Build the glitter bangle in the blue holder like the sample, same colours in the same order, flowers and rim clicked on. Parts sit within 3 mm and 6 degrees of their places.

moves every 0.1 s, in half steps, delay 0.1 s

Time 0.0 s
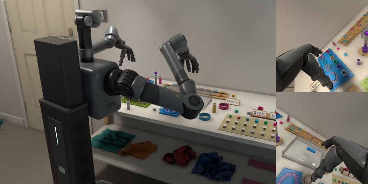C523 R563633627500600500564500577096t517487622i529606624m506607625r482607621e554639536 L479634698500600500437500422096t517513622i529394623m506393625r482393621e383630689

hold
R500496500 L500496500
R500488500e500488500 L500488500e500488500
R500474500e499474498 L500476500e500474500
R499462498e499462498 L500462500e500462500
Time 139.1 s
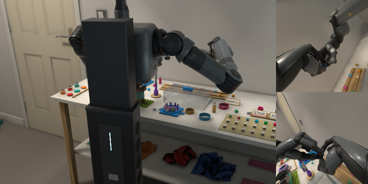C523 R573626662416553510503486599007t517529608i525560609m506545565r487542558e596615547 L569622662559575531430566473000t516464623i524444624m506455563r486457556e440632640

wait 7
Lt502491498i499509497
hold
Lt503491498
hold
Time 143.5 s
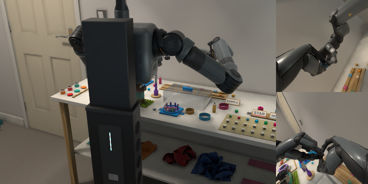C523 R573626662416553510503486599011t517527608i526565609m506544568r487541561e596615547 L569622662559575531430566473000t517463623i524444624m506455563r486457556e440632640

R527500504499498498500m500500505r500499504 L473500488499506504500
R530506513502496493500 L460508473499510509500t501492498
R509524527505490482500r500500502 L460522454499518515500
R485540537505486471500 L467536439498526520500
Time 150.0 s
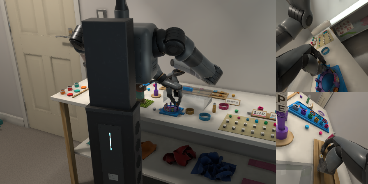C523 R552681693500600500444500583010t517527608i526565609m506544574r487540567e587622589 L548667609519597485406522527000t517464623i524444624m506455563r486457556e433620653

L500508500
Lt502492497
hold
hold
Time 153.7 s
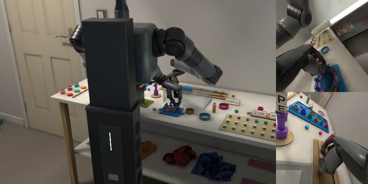C523 R552681693500600500444500583010t517527608i526565609m506544574r487540567e587622589 L548669609519597485406522527000t517464623i524444624m506455563r486457556e433621653

L499526498504502499500
Ri499495500 L499524496502512499500
Ri499495500 L496518495500522500500
Ri499495500 L494510496500528500500
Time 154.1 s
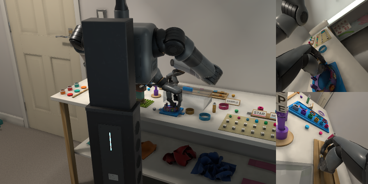C523 R552681693500600500444500583003t517532608i525559609m506544574r487540567e587622589 L548673608518597485408522533000t517464623i524444624m506455563r486457556e433621653

Rt500502500i499495500 L492504494501534502500
Rt501500499i500499499 L492502494501536502500
R500498500t501503498i500497498m500500499r500500499 L492500494500536500500e566396540
R504484499i500497497m500500497r500500497 L491500497500534500500
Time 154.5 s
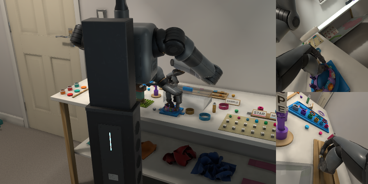C523 R552681693500600500444500583002t517532608i525556609m506544574r487540567e587622589 L546674607514597481420522555000t517464623i524444624m506455563r486457556e442606662

R513468500t501505498i500495498 L491502499501534502500
R542470501t501506498i500495497m500500497r500500497 L491500497499534503500
R571480504500498500500i500494497m500500497r500500497 L489498493499536503500
R586488505t501507497i500493496m500500497r500500497 L490498495498534501500e507528489
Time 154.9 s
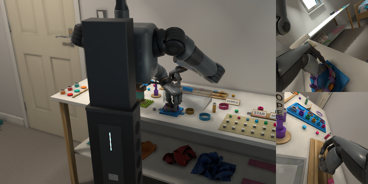C523 R558675693500600500444500583002t517532608i525556609m506544571r487540563e589620589 L544674606509597479436522574000t517464623i524444624m506455563r486457556e453592665

R589488507m500500497r500500497 L493498498500532500500e511520490
R573492504 L495498497500518500500
R556492503m500500497r500501497
R528496501 L497500499500502500500
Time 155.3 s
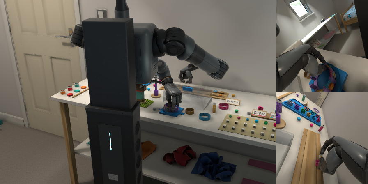C523 R577673695500600500443500582002t517532608i525556609m506544567r487541559e594614589 L543674606505597477450522584000t517464623i524444624m506455563r486457556e454597663

hold
Rm500501498r500501499 L500500500
hold
hold
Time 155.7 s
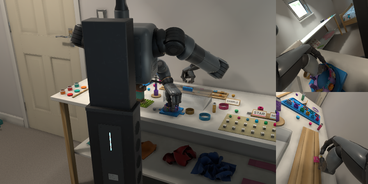C523 R578673695500600500443500582002t517532608i525556609m506544565r487542557e594614589 L543674606505597477451522584000t517464623i524444624m506455563r486457556e454597663

hold
hold
hold
hold
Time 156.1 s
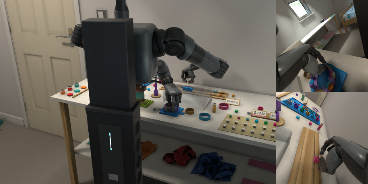C523 R578673695500600500443500582002t517532608i525556609m506545564r487542557e594614589 L543674606505597477451522584000t517464623i524444624m506455563r486457556e454597663

hold
hold
hold
hold
hold
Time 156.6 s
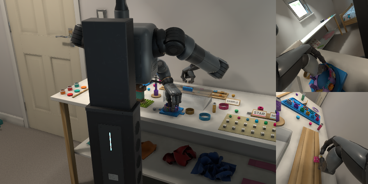C523 R578673695500600500443500582002t517532608i525556609m506545564r487542557e594614589 L543674606505597477451522584000t517464623i524444624m506455563r486457556e454597663

hold
hold
hold
hold
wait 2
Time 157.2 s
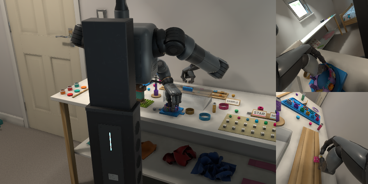C523 R578673695500600500443500582002t517532608i525556609m506545564r487542557e594614589 L543674606505597477451522584000t517464623i524444624m506455563r486457556e454597663

hold
hold
Lt503492498
hold
hold
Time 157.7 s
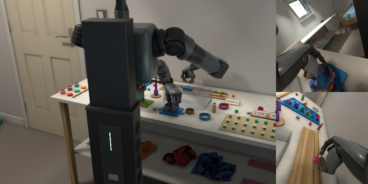C523 R578673695500600500443500582002t517532608i525556609m506545564r487542557e594614589 L543674606505597477451522584000t517464623i524444624m506455563r486457556e454597663

hold
hold
hold
hold
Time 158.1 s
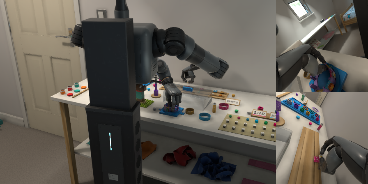C523 R578673695500600500443500582002t517532608i525556609m506545564r487542557e594614589 L543674606505597477451522584000t517464623i524444624m506455563r486457556e454597663

hold
hold
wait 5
Lt502491497
hold
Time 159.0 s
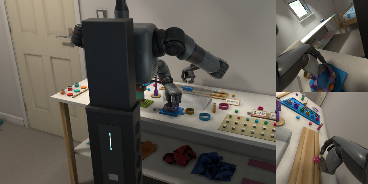C523 R578673695500600500443500582002t517532608i525556609m506545564r487542557e594614589 L543674606505597477451522584000t517464623i524444624m506455563r486457556e454597663

hold
hold
hold
hold
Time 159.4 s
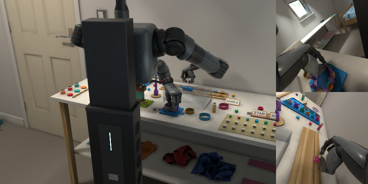C523 R578673695500600500443500582002t517532608i525556609m506545564r487542557e594614589 L543674606505597477451522584000t517464623i524444624m506455563r486457556e454597663

hold
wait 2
R502516499500496500500
R502532499500494500500t501511495i499490494
R501532502t502513494i499488493r500501500
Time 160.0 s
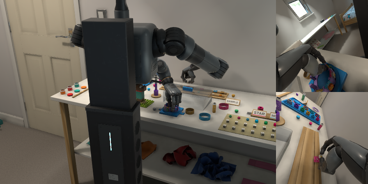C523 R578674695500600500442500582002t517532608i525556609m506545564r487542557e593614589 L543674606505597477451522584000t517464623i524444624m506455563r486457556e454597663

R501524502500498500500
R500518500t503514494r500501499
R499518498i499487492
R499524498500500500500
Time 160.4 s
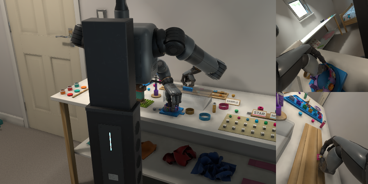C523 R578680695500600500441500580002t516532608i525556609m506545564r486543557e591616591 L542674606505597477451522584000t517464623i524444624m506455563r486457556e454597663

R499528498
R501530497 Lt503492498
R501526497
R501514497
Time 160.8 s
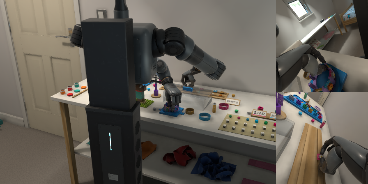C523 R578680695500600501441499580002t516531607i525556609m506545564r486543556e591616591 L542674606505597478451522584000t516464623i524444624m506455563r486457556e454597663

R501502496
R501500497
R501500497
hold
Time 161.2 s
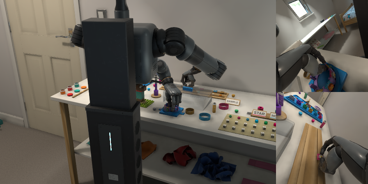C523 R578680695500600500440500580002t516532608i525556609m506545564r486543556e591616590 L543674606505597477451522584000t517464623i524444624m506455563r486457556e454597663

hold
hold
hold
Lt502491497
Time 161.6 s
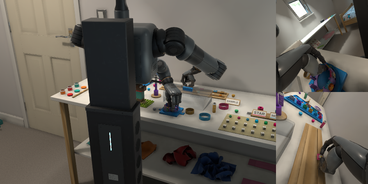C523 R578680695500600500440500580002t516532608i525556610m506545564r486543556e592616590 L543674606505597477451522584000t517464623i524445624m506455563r486457556e454597663

hold
hold
hold
hold
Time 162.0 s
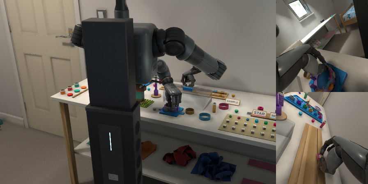C523 R578680695500600500440500580002t516532608i525556610m506545564r486543556e592616590 L543674606505597477451522584000t516464623i524444624m506455563r486457556e454597663

hold
hold
hold
hold
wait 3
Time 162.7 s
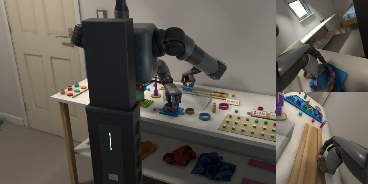C523 R578680695500600500440500580002t516532608i525556610m506545564r486543556e592616590 L543674606505597477451522584000t516464623i524444624m506455563r486457556e454597663

Rt501507497i499493496
Rt500501500i500499500
Rt500499500i500501500
Rt500498500i500502500
Rt500497500i500503500
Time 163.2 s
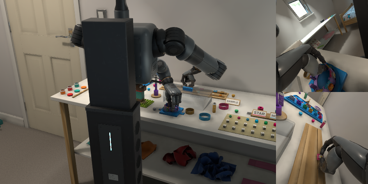C523 R578680695500600500441500580002t516532608i525556610m506545564r486543556e592616590 L543674606505597477451522584000t516464623i524444624m506455563r486457556e454597663

Rt500496500i500504500
Rt501494500i501509500m500499504r500498504
Rt501497500i501507500m500500506r500499505
Rm500500506r500499505
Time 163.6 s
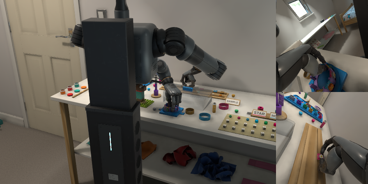C523 R578680695500600500441500580009t516528608i525562610m506544565r486543557e592616590 L543674606505597477451522584000t516464623i524444624m506455563r486457556e454597663

Rm500500506r500499505
Rm500499505r500499505
Ri500500499r500499504
R500498500500494500500m500500502
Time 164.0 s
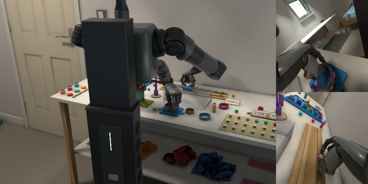C523 R578680695500600500440500580012t517526608i526566610m506544573r487541564e592616590 L543674606505597477451522584000t517464623i524444624m506455563r486457556e454597663

R501498502500482500500
R501498504500474500500r500500501
R501496504500470500500
R499500503500476500500
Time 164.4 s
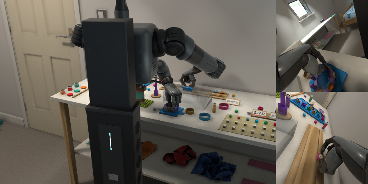C523 R578680695500600500432500573012t517526608i526566609m506544575r487540566e591615593 L543674606505597477451522584000t516464623i524444624m506455563r486457556e454597663

R499508503 Lt503492498
R500510500
hold
hold
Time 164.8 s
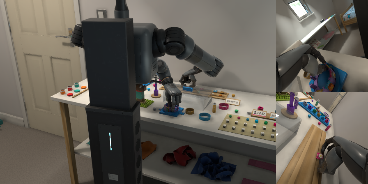C523 R578681696500600500424500565012t517526608i526566609m506544575r487540567e589614597 L543674606505597477451522584000t517464623i524445624m506455563r486457556e454597663

Lt502491497
hold
hold
hold
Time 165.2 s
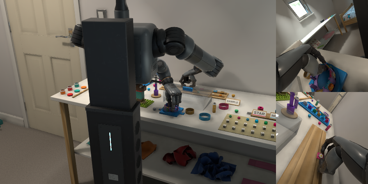C523 R578681695500600500424500566012t517526608i526566609m506544575r487540567e589614597 L543674606505597477451522584000t517464623i524444624m506455563r486457556e454597663

hold
hold
hold
hold
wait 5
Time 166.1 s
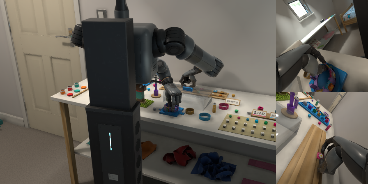C523 R578681695500600500424500566012t517526608i526566609m506544575r487540567e589614597 L543674606505597477451522584000t517464623i524444624m506455563r486457556e454597663

hold
hold
hold
hold
hold
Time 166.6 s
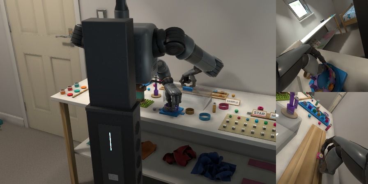C523 R578681695500600500424500566012t517526608i526566609m506544575r487540567e589614597 L543674606505597477451522584000t517464623i524444624m506455563r486457556e454597663

hold
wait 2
Rt501502499i500498500 Lt502493498i499507497
R502500499t501505499i500495500 Lt501497499i500503499
Rt500505500 Lt500501500i500499500
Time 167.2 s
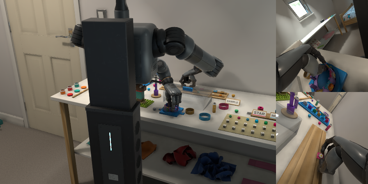C523 R578681695500600500424500566011t517527608i526565609m506544575r487541567e589614597 L543674606505597477451522584000t517464623i524444624m506455563r486457556e454597663

Ri500495500 L500496500t500501500i500499500
Rt500498500i500500501 L500476500t500502500i500498500
Rt501499499i500498499m500500499r500500499 L500452500500498500500t500502500i500498500
Rt501501498i500497498m500500497r500500497 L501440508501484496500t500505500i500495500m500500501r500500501
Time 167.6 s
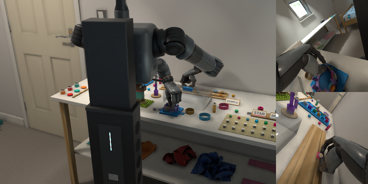C523 R579681695500600500424500566007t517529608i525561609m506544575r487540567e589614597 L543670606505597477451522584001t516466623i524442624m506455563r486457556e454596664

R499496498t500503499i499496498 L503436516501472489500i501494500m500501505r500501505e464440526
R499474498499502503500m500500497r500500497 L504436524499466485500t501504500m500502507e462428525
R501454496498504507500m500500497r500500497 L506440532499466485500m500501508r500501505e466424519
R502448487496510514500t501504499i500496499m500500497r500500497 L509448535499468485500m500500506r500501505e473426513
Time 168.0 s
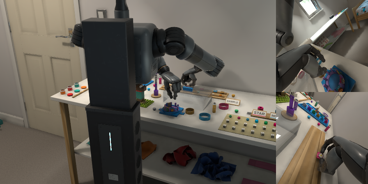C523 R579677695499600499425499566007t517529607i525560609m506544571r487541563e590614596 L544656610517596480436526572008t517471623i525436624m506457569r487458561e448583669

R499452479494516521500m500500497r500500497 L511454532498470488500m500500504r500501505e469458508
R503452476492518526500m500500497r500500497e522490470 L512452530498470488500e438534503
R501452472490520528500 L514450535498468486500m500500502
R498448469491522530500m500500497r500501498 L513450546499464484500
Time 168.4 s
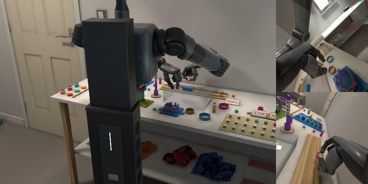C523 R578667691482598496435491575006t517529608i525560609m506544567r487541559e595612591 L547645617530594485424534556008t517472623i525436624m506457574r487459566e439577671

R497452465491520530500 L514454548501464483500
R500450462491520530500 L519454551501464485500
R500452462491520530500 L520456548499464485500
R501452464491520530500 L521458550499464485500
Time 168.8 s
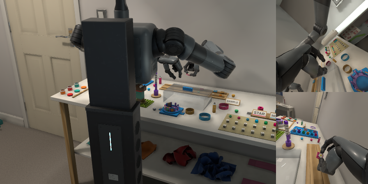C523 R577654682457590495453483587006t517529608i525560609m506544565r487542558e600611578 L551633630545589496416544532009t517472623i525436624m506456575r487459566e424602664

R499454465490520528500 L519458551499464485500
R496454463490522528500 L517458551499464485500
R496454461491522530500 L519460551501464485500
R498454461491520530500e509486444 L521462552501464485500
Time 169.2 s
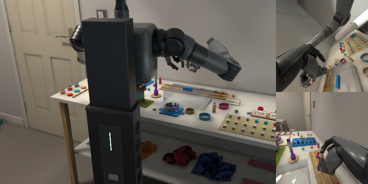C523 R576644675440580497470481593006t517529608i525560609m506544565r487542558e601610569 L555625640553585507415552511009t517472623i525436624m506456575r487459566e423612658

R498454461491520530500 L523462551499464485500
R496454463491520530500 L524464553501464485500
R494454462491520530500 L524468553501464485500
R493456465490518528500 L524476549499468485500
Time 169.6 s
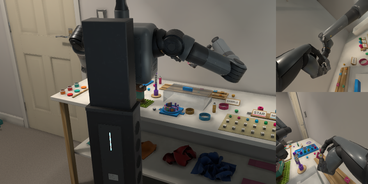C523 R575633667424565504489482598006t517529608i525560609m506544565r487542558e603607556 L560616652558578522422561489009t517472623i525436624m506456575r487459566e428624650

R490462470492516526500 L526484542500472487500
R492476482495512516500 L519494527501480491500
R498490492 L508498512
R500498500501500502500
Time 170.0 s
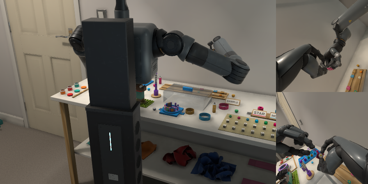C523 R573626662416553510503486599006t517529608i525560609m506544565r487542558e602604546 L564614660559574532430567476009t517472623i525436624m506456575r487459566e437630643

hold
R498500501
hold
hold
L500500500
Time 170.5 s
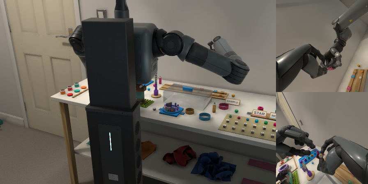C523 R573626662415552510503486599006t517529608i525560609m506544565r487542558e602605545 L564614660559574533430567476009t517472623i525436624m506456575r487459566e437631642

hold
L507510502
L517526501496502499500
L522536503
L523534507
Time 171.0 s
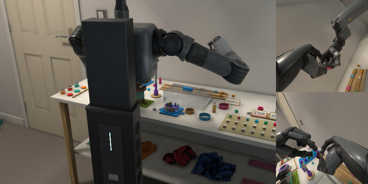C523 R573626662415553510503486599006t517529608i525560609m506544565r487542558e602605545 L566617661560574531430567475009t517472623i525436624m506456575r487459566e439632641

L517524507
hold
hold
hold
